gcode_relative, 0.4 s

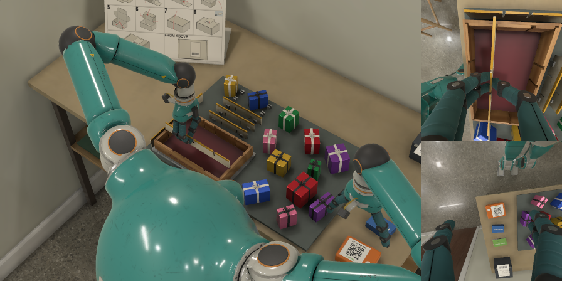R 301 -251 279, 0 0 -100, 0 100 0, 126, tips 0 -75 146, 12 74 147, -12 74 147. L 324 358 92, -7 -5 -100, 99 9 -7, 0, tips 0 6 145, 12 -8 146, -12 -8 146. Base. Camera -485 -653 1620, 42 48 -77, 70 -72 -6

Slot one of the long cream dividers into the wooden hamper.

T2 G91 G1 X0.3 Y0.6 Z-5.3 A0.0 B0.0 C0.0 S0.1
